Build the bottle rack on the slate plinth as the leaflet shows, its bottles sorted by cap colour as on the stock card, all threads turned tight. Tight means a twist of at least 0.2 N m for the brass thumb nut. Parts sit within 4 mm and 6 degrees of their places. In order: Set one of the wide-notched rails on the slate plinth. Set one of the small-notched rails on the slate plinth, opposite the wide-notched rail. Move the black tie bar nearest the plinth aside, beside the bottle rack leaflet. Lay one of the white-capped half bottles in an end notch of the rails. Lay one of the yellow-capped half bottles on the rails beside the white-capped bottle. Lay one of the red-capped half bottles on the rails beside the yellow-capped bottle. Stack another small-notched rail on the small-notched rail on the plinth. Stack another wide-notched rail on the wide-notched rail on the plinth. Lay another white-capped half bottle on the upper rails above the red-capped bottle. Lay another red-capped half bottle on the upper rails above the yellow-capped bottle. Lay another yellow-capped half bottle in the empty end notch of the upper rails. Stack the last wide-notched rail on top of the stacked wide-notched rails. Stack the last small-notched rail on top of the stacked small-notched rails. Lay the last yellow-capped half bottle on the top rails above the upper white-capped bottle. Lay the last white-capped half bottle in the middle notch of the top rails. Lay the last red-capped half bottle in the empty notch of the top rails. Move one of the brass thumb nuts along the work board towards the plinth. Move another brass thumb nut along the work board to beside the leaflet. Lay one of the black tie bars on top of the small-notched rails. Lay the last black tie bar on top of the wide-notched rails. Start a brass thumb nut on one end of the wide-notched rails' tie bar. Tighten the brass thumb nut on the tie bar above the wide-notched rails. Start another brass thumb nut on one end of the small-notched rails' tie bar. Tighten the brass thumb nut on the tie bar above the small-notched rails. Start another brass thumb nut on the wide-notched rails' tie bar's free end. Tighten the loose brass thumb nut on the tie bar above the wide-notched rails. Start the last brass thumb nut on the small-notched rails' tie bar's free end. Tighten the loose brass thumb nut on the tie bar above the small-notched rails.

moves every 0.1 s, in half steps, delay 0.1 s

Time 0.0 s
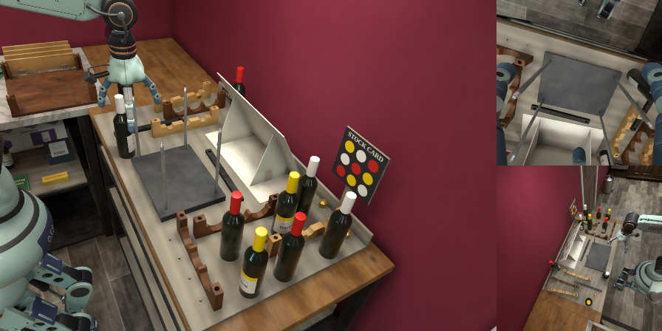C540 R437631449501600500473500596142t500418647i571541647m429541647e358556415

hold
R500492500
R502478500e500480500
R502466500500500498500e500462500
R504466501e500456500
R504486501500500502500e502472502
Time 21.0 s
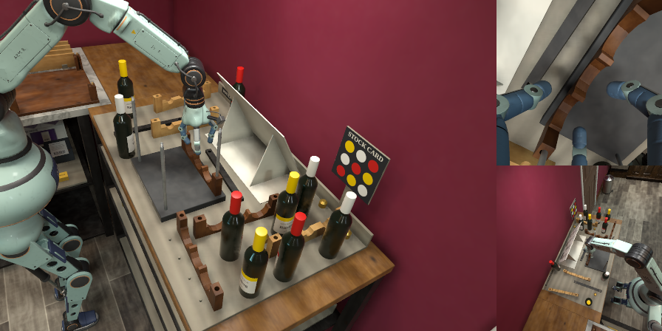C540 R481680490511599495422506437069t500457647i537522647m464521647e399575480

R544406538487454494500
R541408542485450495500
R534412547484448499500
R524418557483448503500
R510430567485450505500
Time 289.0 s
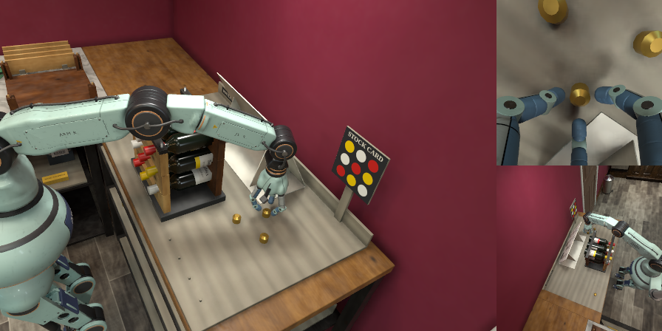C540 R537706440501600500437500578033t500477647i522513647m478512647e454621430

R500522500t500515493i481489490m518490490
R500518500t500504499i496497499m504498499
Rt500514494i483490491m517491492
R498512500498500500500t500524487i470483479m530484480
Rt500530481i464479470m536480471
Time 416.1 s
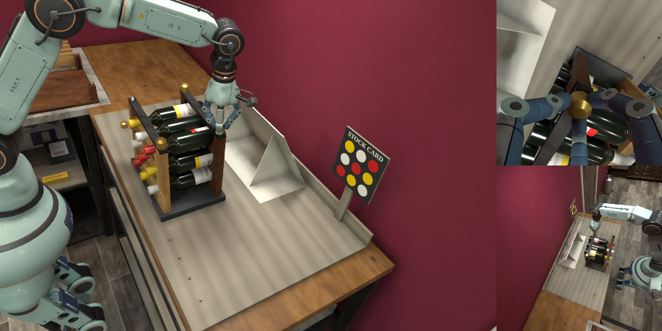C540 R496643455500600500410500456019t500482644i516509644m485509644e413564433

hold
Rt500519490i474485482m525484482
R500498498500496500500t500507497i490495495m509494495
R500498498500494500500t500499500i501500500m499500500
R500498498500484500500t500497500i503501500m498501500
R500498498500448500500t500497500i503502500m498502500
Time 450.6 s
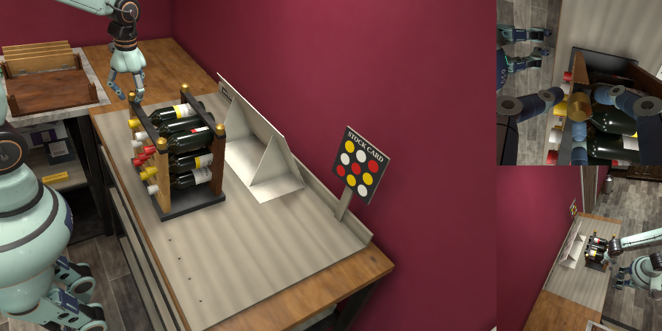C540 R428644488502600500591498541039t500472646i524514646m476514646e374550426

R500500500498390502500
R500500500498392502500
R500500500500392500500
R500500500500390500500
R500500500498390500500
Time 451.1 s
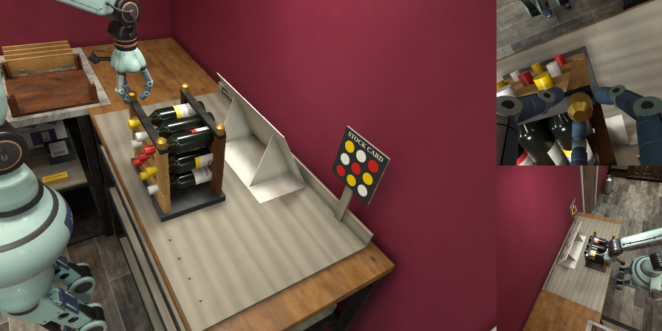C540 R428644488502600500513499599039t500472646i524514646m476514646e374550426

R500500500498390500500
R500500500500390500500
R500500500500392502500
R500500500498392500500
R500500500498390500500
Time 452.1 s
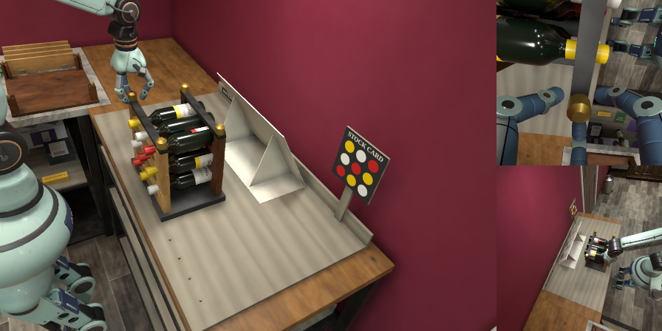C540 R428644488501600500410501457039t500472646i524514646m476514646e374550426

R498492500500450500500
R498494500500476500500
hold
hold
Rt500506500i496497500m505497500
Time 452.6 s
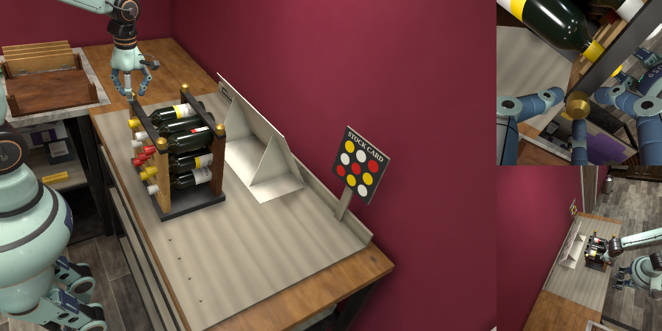C540 R428642488501600500422501437039t500472646i524514646m476514646e374550426

R500498500500502500500t500504499i497498499m503498499
R500498502500504500500t500513495i483490493m517490492
R500500502500506500500t500504500i497498500m504498500
R500500500500508500500t500501502i500500502m496502502
R502500500500518500500t500507497i490495495m510494495
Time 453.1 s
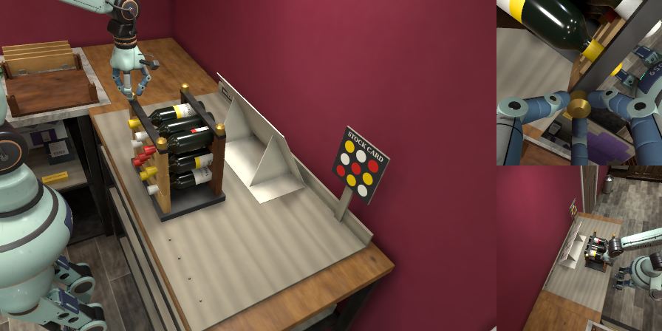C540 R428642488501600500419501441025t500479646i518510646m482511646e373550426

R500502500500554500500t500519489i475486483m526485483
R500502500500592500500t500523485i470483477m531482477
R500500498502608500500t500523485i469483476m530482476
R500498498502610500500t500525484i467482473m532481474
R500498498500610500500
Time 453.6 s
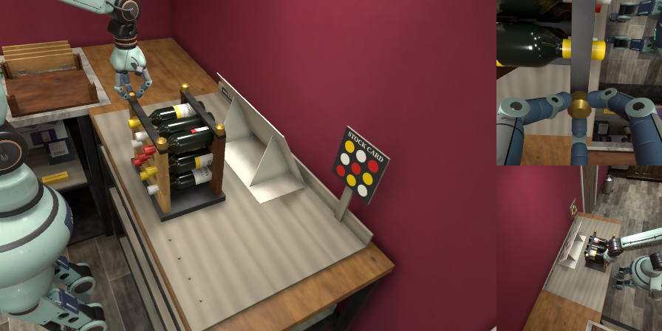C540 R428642488501600500401501515019t500482644i516508644m485509644e374550426

R500498500500612500500
R500498500500612500500
R500498498500612500500
R500498500500612498500
R500498500500612498500
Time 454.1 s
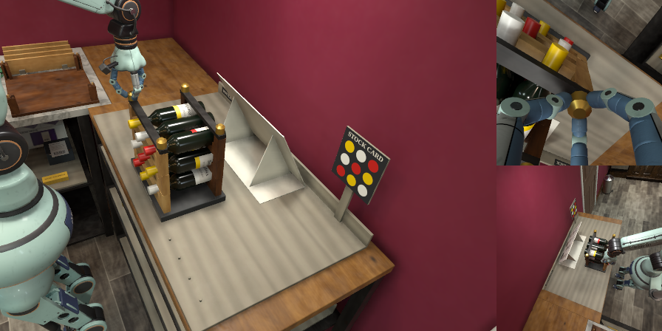C540 R428643488502600500473501596019t500482644i516508644m485509644e374550426

R500498498502612500500
R500498500502610500500
R500498500500612500500
R500498500500612500500
R500498500500612500500
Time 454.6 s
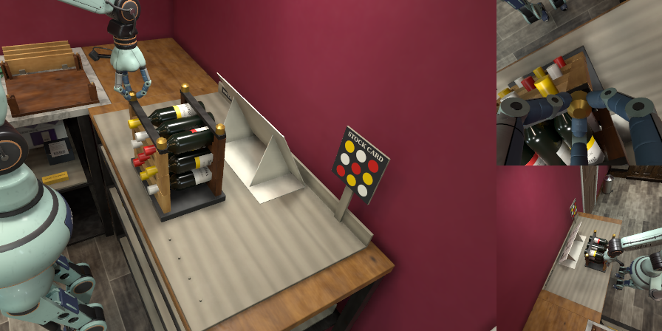C540 R428643488502600500561499579019t500482644i516508644m485509644e374550426

R500498500502612498500
R500498500502612498500
R500498500502612500500
R500498500500612500500
R500498500500612500500
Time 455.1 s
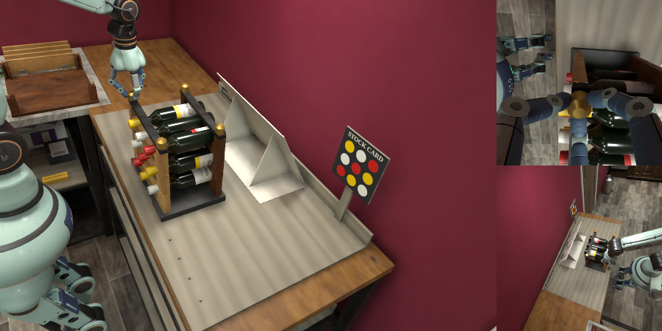C540 R428643488502600499599498487019t500482644i516508644m485509644e374550426

R500498500502610500500
R500498500502612500500
R500498500500612498500
R500498500500612498500
R500498500502610500500
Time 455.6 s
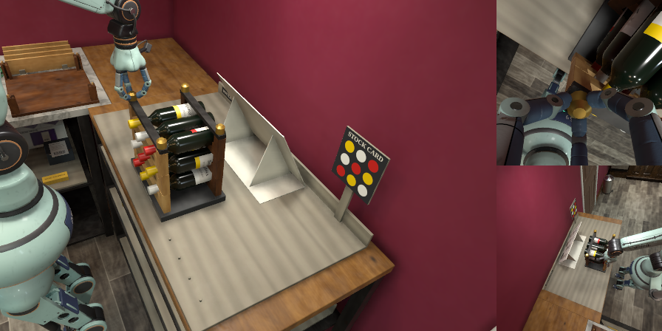C540 R428643488501600499539499408019t500482644i516508644m485509644e374550426

R500498498502612500500
R500498500500612500500
R500498500500604498500
R500498498500566498500
hold
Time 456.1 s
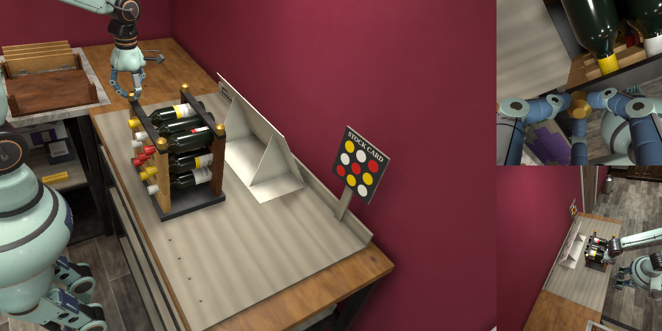C540 R428643488501600500452500412019t500482644i516508644m485508644e374550426

R500498498500504500500
hold
Rt500519489i473486481m526485481
R500498500500498500500t500507497i490495495m510495495
R500498500500496500500t500499500i501500500m499500500
R500500500500494500500t500497500i502501500m498502500
R500500500500486500500t500497500i503502500m497502500
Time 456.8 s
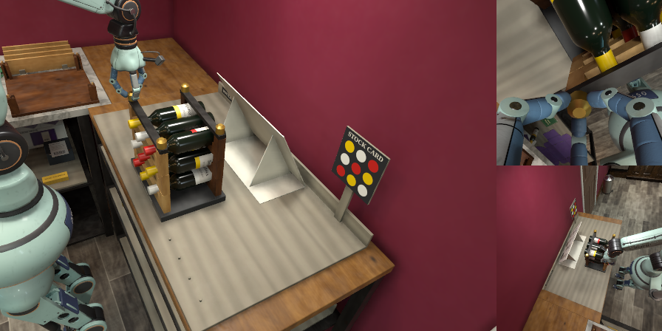C540 R428643488501600500452500412023t500480645i518509645m483509645e374550426

R500500500500450500500
R500500500500412500500
R500500498500394500500t500498501i503502501m497502501
R500500500498390500500t500496501i503503501m496503501
R500500500498390500500t500496501i503503501m496503501
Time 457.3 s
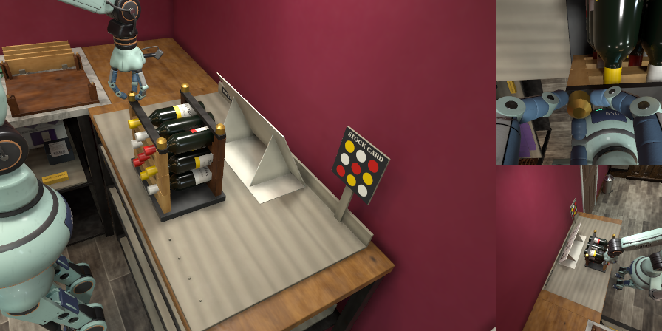C540 R428643488501600500526499403033t500476645i521512645m479512645e374550426

R500500500500390500500t500497501i502502501m497502501
R500500500500392500500t500498501i502501501
R500500500498390500500
R500500500498390502500
R500500500498390502500t500499500
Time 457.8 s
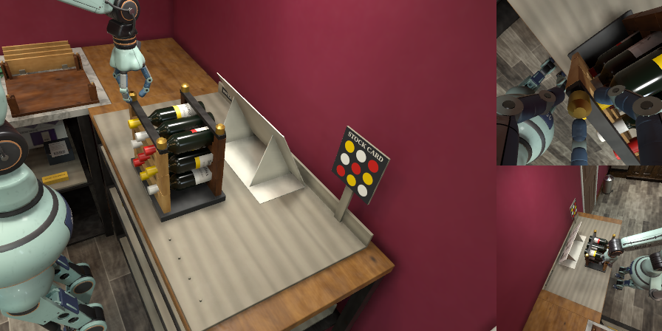C540 R428643488502600499593498462039t500473646i524514646m476514646e374550426

R502500500500392500500
R500500500500390500500
R500500500500390500500
R500500500498390500500
R500500500498390500500
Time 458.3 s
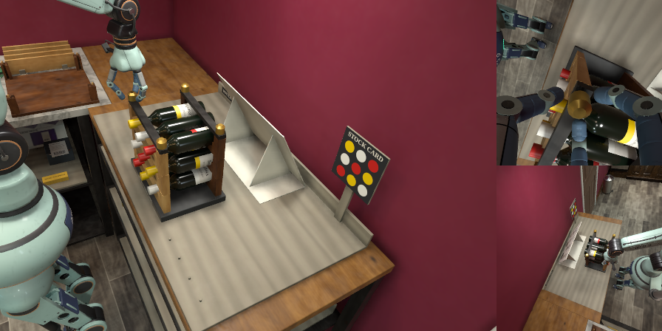C540 R428643488502600500581498559039t500472646i524514646m476514646e373550426

R500500500498390502500
R500500500498390502500
R500500500500390500500
R500500500500390500500
R500500500498390500500
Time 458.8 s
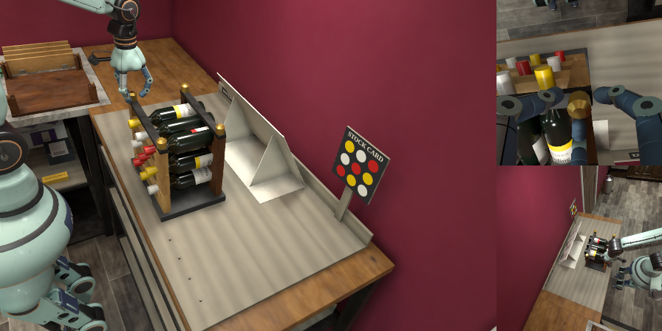C540 R428643488502600500492500600039t500472646i524514646m476514646e373550426

R500500500498390500500
R500500500500392500500
R500500500500390500500
R500500500498390500500
R500500500498390500500
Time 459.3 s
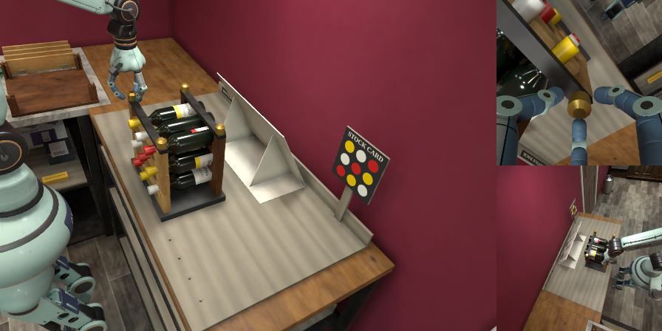C540 R428643488501600500411501545039t500472646i524514646m476514646e374550426

R500500500498390500500
R500500500500390500500
R500500500500396502500
R500500498500422500500
R500502500500450500500
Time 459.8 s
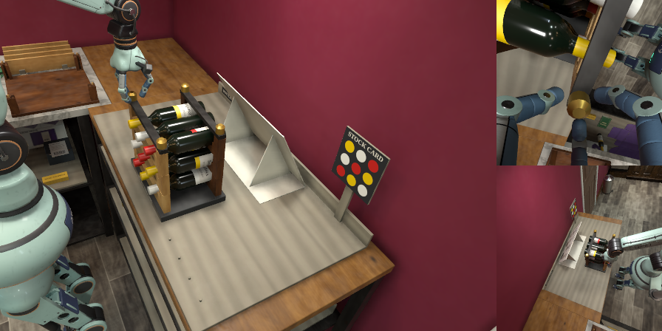C540 R428643488501600500416501446039t500472646i524514646m476514646e374550426

R498502500500476500500
hold
hold
R502498500t500505500i495497500m504497500
R502496500500502500500t500504499i497498499m503498499
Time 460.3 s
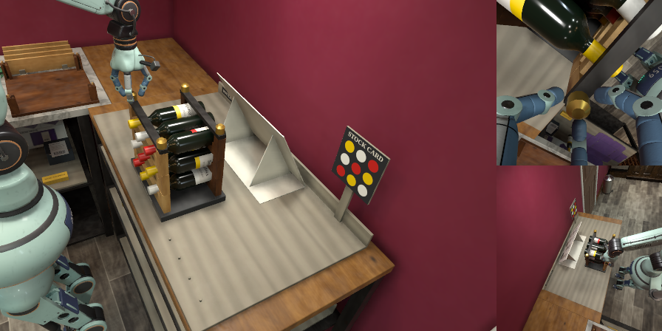C540 R428643488501600500422501437039t500472646i524514646m476514646e374550426

R502498500500504500500t500513495i483491492m516491493
R500500500500506500500t500504500i496498500m503498500
R500500500500508500500i503502502m497502502
R500500500500518500500t500504499i492496497m508495497
R500500500500554500500t500518491i476486485m524486485
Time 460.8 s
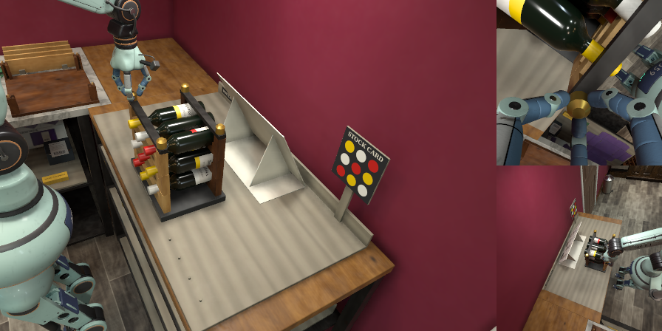C540 R428642488501600500419501442026t500479646i518510646m481511646e374550426

R500500500500592500500t500529481i464479470m536479470
R500500500500608500500i466481472m535480472
R502500500500612500500m534480472
R502498500502610498500
R500498498502612498500t500527483
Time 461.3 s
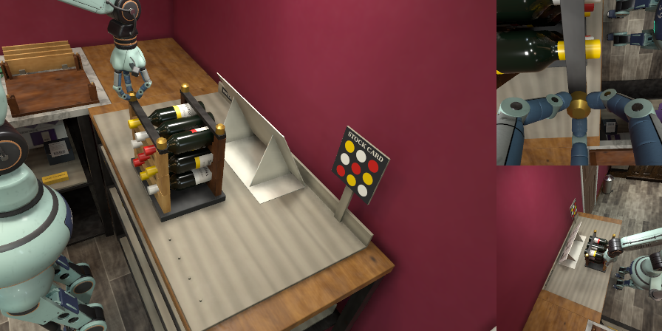C540 R428643488501600500406501535019t500482644i515509644m485509644e374550426

R500498498500612500500
R502498500500612500500
R502498498500612498500
R502498498502610498500
R502500498502612500500
